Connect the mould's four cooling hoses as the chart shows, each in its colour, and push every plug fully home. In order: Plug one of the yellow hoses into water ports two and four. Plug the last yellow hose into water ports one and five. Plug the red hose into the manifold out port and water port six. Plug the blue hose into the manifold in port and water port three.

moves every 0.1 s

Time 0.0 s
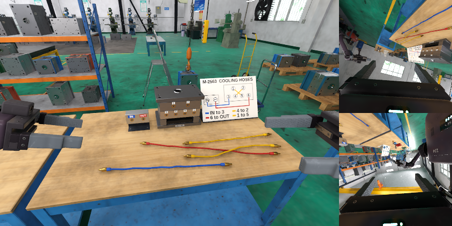C531 R545543297402514516482486403110e627583226 L453555316584542535452525584110e375570228 E516532

R500500499 L500499499
R500498499 L500498499
R500493498e500493500 L500493498e500493501
R500487498e500486500 L500487498e500486500
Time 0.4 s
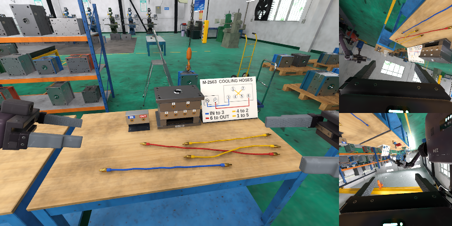C531 R545543297402514516482486403110e627584226 L452554316584542535452525584110e375571228 E516532

R500481498e500481500 L500481498e500480500
R500476498e500478502 L500477498e499478502
R500472499e501476503 L500472499e499476504
R500477499e500479502 L500476499e499479503
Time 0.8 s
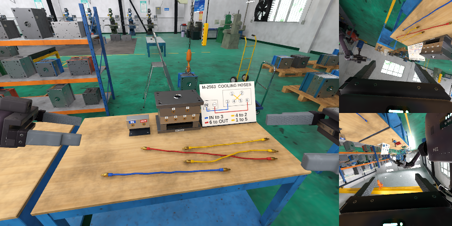C531 R545541297402514516482486403110e627583226 L452553316584542535452525584110e375571229 E516532

R500479499e500480501 L500479499e499480502
R500481498e500481500 L500480499e500480501
R500481498e500481500 L500481499e500480501
R500480498e500480501 L501480498e500480501
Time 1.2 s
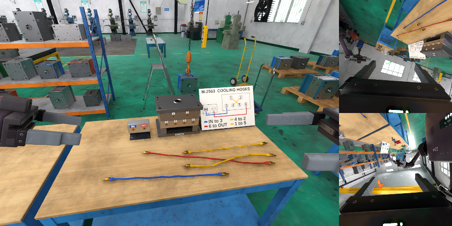C531 R545542297402514516482486403110e627583226 L452553316584542535452525584110e375571229 E516532

R500479499e500480501 L500480498e500480501
R500480499e500480500 L500480499e500480501
R500481498e500480499 L500481499e500480500
R500480498e500480500 L500479499e500479501
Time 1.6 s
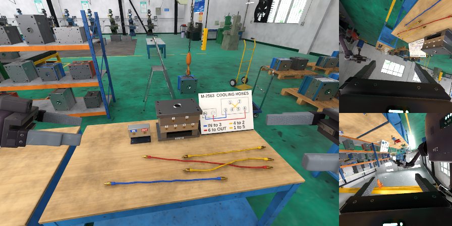C531 R545542297402514516482486403110e627583226 L453553316584542535452525584110e375571229 E516532

R500480498e500480501 L500480498e500479500
R500480499e500480500 L500480498e500479500
R500482499e500481499 L500482498e500480500
R500486498e500483497 L500486499e501482498
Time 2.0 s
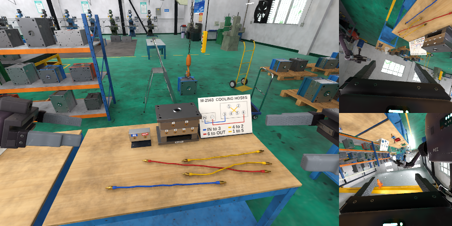C531 R545542297402514516482486403110e627583226 L452554316584542535452525584110e375571229 E516532

R500493498e500490498 L500493499e501489498
hold
hold
hold
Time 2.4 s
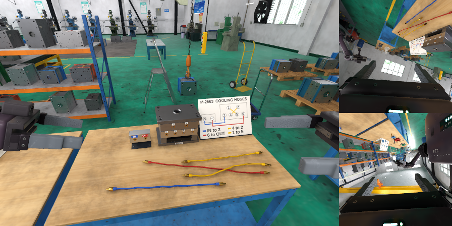C531 R545544297402514516482486403110e627583226 L452555316584542535452525584110e375570228 E516532

hold
hold
B502498502
B507493506
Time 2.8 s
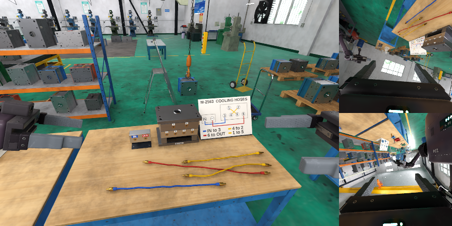C531 R545543297402514516482486403110e627583225 L453555316584542535452525584110e376570229 E516532

B514487512
B522481517
B529475522
L505499502 B534469527
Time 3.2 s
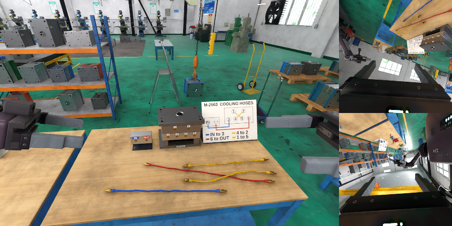C531 R546543298402514516482486403110e626583223 L453555316584542535452525584110e374570229 E516532

B539465532
B544462535
B547459538
B549457540
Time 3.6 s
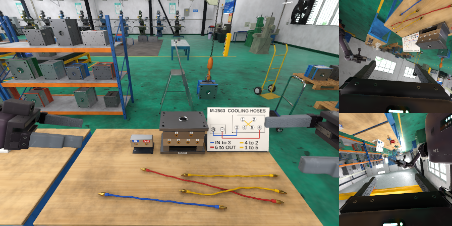C531 R545543298402514516482486403110e624583222 L453554316584542535452525584110e372570229 E516532

B550456540
B550456540
B550457540
B548459538
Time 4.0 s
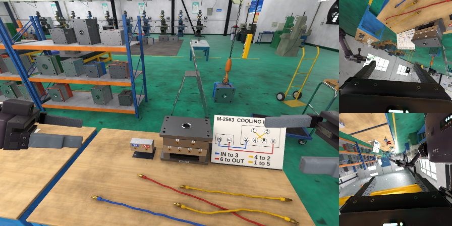C531 R545543297402514516482486403110e626583226 L452554316584542535452525584110e375570229 E516532

B544462535
B540465533
B535469529
B529474524
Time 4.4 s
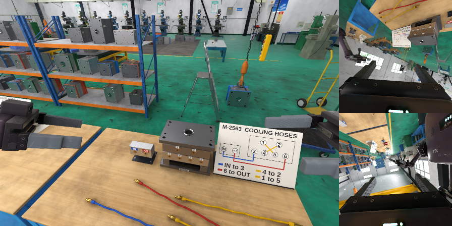C531 R545543297402514516482486403110e624583223 L452554315584542535452525584110e373570227 E516532

B523479519
B516485513
B509491507
hold
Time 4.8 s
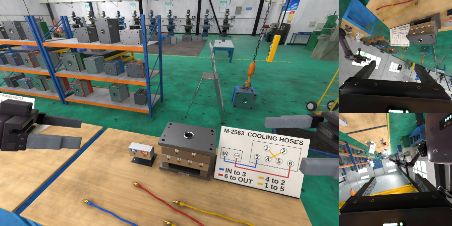C531 R545543297402514516482486403110e625583225 L452554315584542535452525584110e374570227 E516532

hold
hold
hold
hold
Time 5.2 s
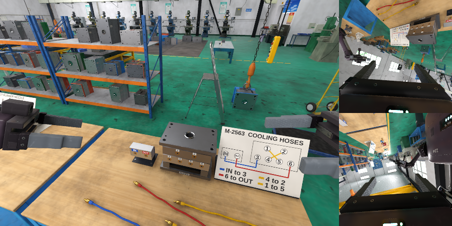C531 R545543297402514516482487403110e627583226 L453554316584542535452525584110e376570229 E516532

hold
hold
hold
hold
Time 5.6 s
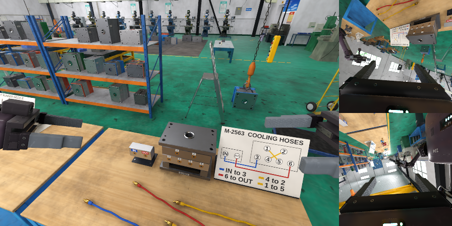C531 R545543297402514516482486403110e627583225 L452554316584542535452525584110e375570228 E516532

hold
E496506
E483527
E464556
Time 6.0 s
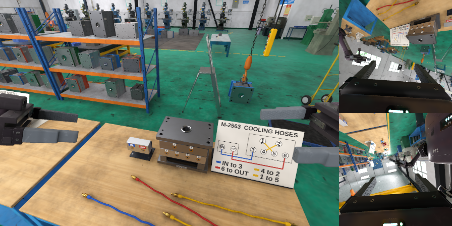C535 R542542299402514512486486402110e627581231 L449553314582542539449525582110e375569224 E513535

E449580
E446585
E458567
hold
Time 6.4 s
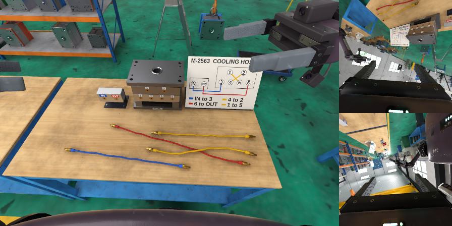C553 R528535309401514493505486401110e624575258 L433547306573542554434525571110e378562202 E502553

hold
hold
hold
hold
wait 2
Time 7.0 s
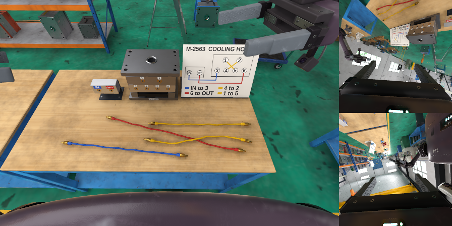C556 R525534311402514489509486401110e623574263 L431545304571542556431525568110e379561199 E500556

R503507506491504497460 L503507507495497497460
R505515514481508493460 L505516516489494494460
R507519520475511492460 L508525527483491491460
R509521522472514492460 L510531535479488488500
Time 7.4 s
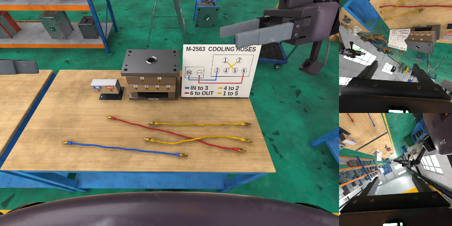C556 R527540317402520496496462407092e623572264 L433552312570545555429541557100e376558204 E500556

R509523521472516492460 L512534538478485486460
R510524519473518493460 L513534537478482484460
R511525517474519494462 L514534536480481483461
R511524517475520496500 L514533535481481482500
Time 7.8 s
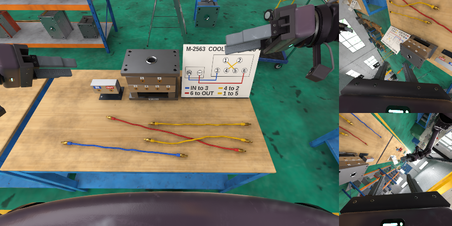C556 R532552327406533512466427441055e624571261 L439570330567547557435574516038e372554216 E500556

R511525517476522497500 L513531534483480481500
R512526517477523498500 L513530533484479480500
R513526516478524500500 L513529530485479479500
R514526515479525501500e501507490 L513528528486479479500
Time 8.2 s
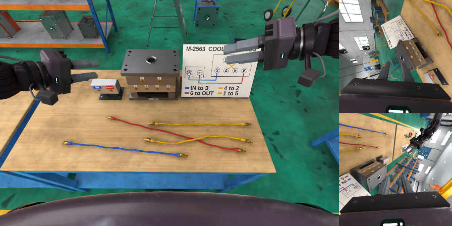C556 R537564335415542532452414485032e625573256 L445583345562542566462590478032e369552228 E500556

R514527514480526501500e500508491 L512526526487479478500
R514527513481526502500 L511525525488480477500
R515527512482527504500 L511525523488480477500
R515527512483528505500 L510525521488479477500
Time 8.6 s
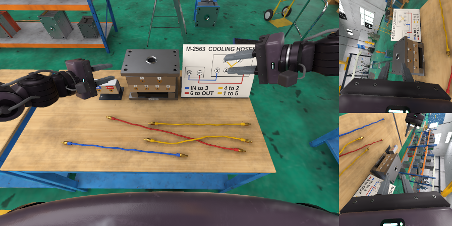C556 R543576342430550550459414530032e626576251 L450595356554536576504589455032e369552241 E500556

R516527511484528506500 L510524519489479477500
R516527510485528506500 L509523518489479477500
R517528509485529507500 L509524516489479477500e508506535
R517528509487530508500 L509524515490479477500
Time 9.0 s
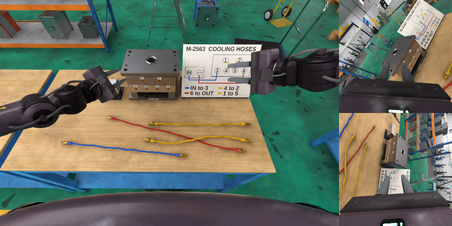C556 R551589347450558564489422562032e625579248 L455607364540533585549571449032e372555256 E500556

R517528508488530508500 L508524513490479477500
R517528507489530508500 L508526511490479477500
R518528506490530509500 L508525510490479478500
R518528506491530509500 L508526508490479478500
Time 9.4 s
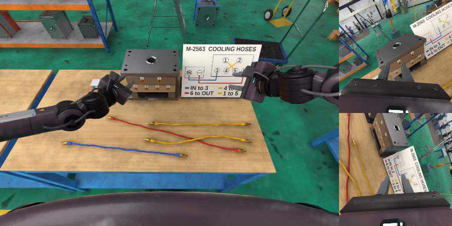C556 R557600350470563572525433569032e623583247 L458617369526535590580544460032e378562269 E500556

R518528505492530509500 L508526506490478479500
R518528504494531510500 L509527505489477479500
R518528504495531510500 L509527503489477480500
R518529503495531509500 L509528501490477481500e522524518
